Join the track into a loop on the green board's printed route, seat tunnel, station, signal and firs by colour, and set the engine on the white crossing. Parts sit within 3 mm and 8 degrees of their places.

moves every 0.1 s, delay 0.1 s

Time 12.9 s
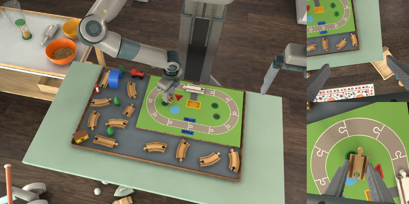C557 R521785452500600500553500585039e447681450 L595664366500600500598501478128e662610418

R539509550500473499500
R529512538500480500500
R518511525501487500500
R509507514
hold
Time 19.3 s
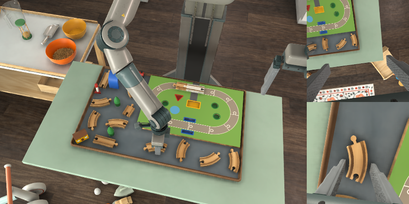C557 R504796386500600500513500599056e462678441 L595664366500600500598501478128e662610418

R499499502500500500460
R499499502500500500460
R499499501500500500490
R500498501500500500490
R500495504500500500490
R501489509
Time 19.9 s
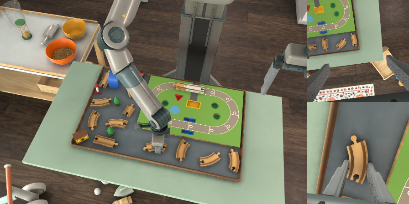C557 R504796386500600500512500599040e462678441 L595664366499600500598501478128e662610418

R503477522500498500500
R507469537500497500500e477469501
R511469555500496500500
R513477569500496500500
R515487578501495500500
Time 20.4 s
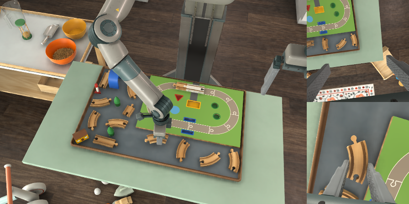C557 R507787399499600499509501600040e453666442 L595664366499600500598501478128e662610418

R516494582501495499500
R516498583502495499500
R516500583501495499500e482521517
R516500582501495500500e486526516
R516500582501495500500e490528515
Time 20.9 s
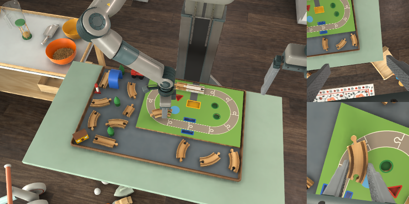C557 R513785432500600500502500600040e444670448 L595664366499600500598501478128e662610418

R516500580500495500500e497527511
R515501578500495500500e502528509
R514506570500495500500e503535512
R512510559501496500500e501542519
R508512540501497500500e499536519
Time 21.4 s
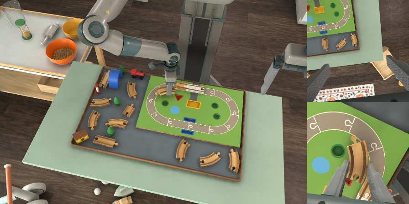C557 R519786464500600499495501600040e444683453 L595664367499600500598501478128e662610418

R504510524e499524514
R502506511e500511506
Re500504502
R500500502
hold
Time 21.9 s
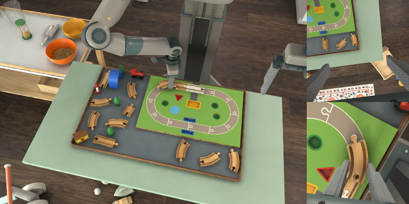C557 R520789472500600500493500600040e444690457 L595664367500600500598501478128e662610418

hold
R500500501
R500501501
R500503500
R499504500
R499504501
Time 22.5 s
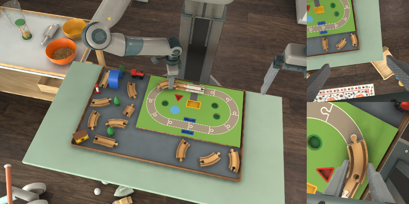C557 R520790472500600500493500600040e444690457 L595664367500600500598501478128e662610418

hold
hold
hold
R500503501
R500507500499501500500
R500507500
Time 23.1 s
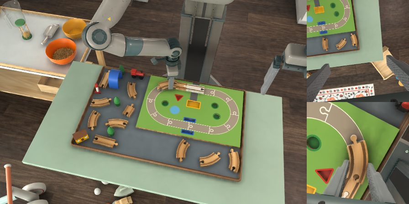C557 R520792472500600500493500600040e444691457 L595664367500600500598501478128e662610418

R500505500499500500512
R500502501500500500500
hold
hold
R500498501
R500495501
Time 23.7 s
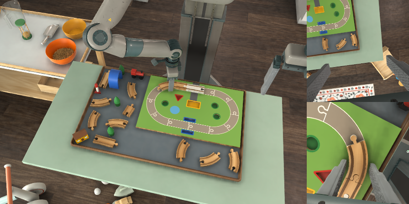C557 R520793472500600500493500600052e444692458 L595664367500600500598501478128e662610418

R498490501500499500500
R493484501500494500500
R485479500500487500504e484480500
R471483500500475500500e471480512
R458489500500464500500e458482526
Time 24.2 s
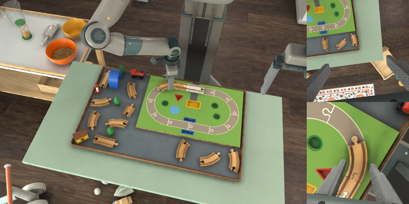C557 R518788472500600500485500599056e440687458 L595664366499600500598501478128e662610418

R447496500500454500500e455472526
R440498500500449500500e459459519
R437499499500446500500e466448511
R437499499500445500500e472444507
R439499499500446501500e473451512
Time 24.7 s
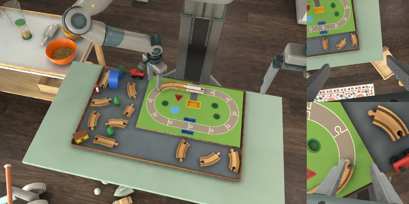C557 R495787471500600499426501567056e423671466 L595664367500600500598500478128e662610418

R442500499500449501500e475459516
R448503500500454501500e478471519
R456507500501461500500e481483521
R468508500501471501500e485494519
R480508500500482501500e490501514
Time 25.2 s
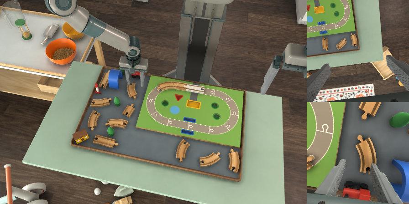C557 R473788470500600500400500506056e413660475 L595664367500600500598500478128e662610418

R491505501500491501500e496504507
R497502501e499502502
hold
hold
hold
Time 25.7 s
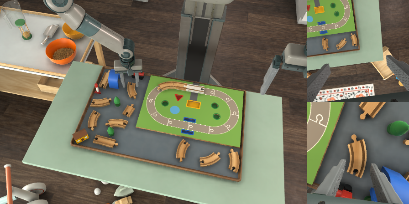C557 R469790470500600500400500495056e411661477 L595664367500600500598500478128e662610418

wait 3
R501499501
hold
hold
R501503500
R501508500e500510503
R501513500e499517507
R501516501e497523513
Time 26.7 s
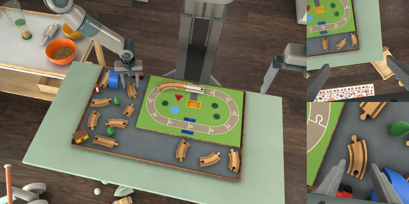C557 R469792469500600500400500495056e411663478 L595664367500600500598500478128e662610418

R500514501e497519512
R500510501e497515511
R500505501
R501502501499500500460
R500500501499500500460
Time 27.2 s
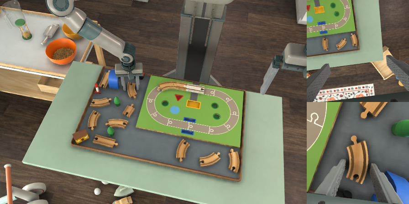C557 R469796470500600500400500495051e410669482 L595664367500600500598500478128e662610418

R500499500500500500460
R500499501500500500490
R501499500500500500490
R504495500500502500490
R509489499500505500500e498502504
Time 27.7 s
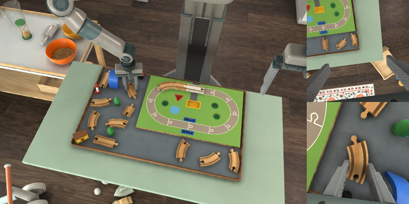C557 R470796469500600500400500495040e410669482 L595664367500600500598500478128e661610418

R522478496500514500500e497511511
R536469493500525500500e501519509
R553471489500536500500e513528493
R563479487499543500500e527535477
R564495487499543500500
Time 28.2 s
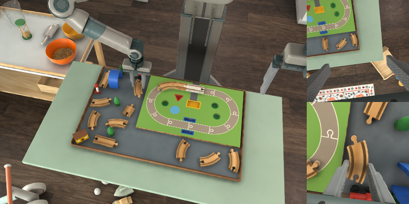C557 R485786466499600500405499531040e413678482 L595664367500600500598500478128e662610418

R557505488500538499500
R540510492500527499500
R524509496500517499500
R511506499499508500500
hold
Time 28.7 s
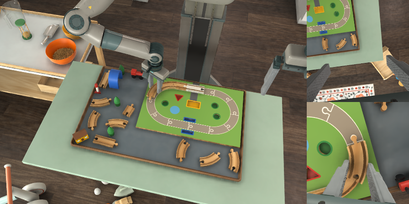C557 R501789463500600500424500565040e424690475 L595664366500600500598501478128e662610418

hold
hold
R499500500
R499501500
R499503500
R499504501
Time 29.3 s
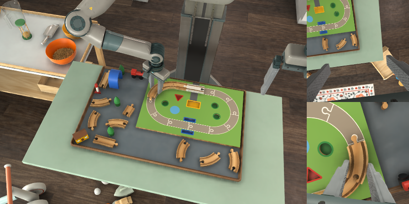C557 R502790462500600500424500565040e424690475 L595664366500600500598501478128e661610418

R500504501
hold
hold
hold
R500503501
R500506501
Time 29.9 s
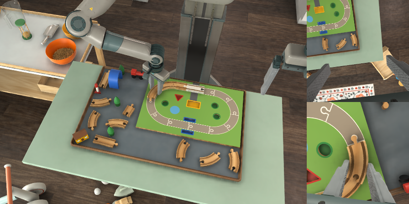C557 R501791462500600500424500565040e424691475 L595664367500600500598500478128e661610418

R500507501
R501505501500500499512
hold
hold
hold
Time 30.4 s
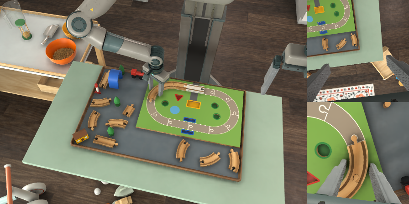C557 R502793462501600500424500565052e425692476 L595664367500600500598500478128e661610418

R500498501
R499495501
R498489500500501500500
R492476499500503500500
R483463497500506500504
R466456495500511500500e470463516
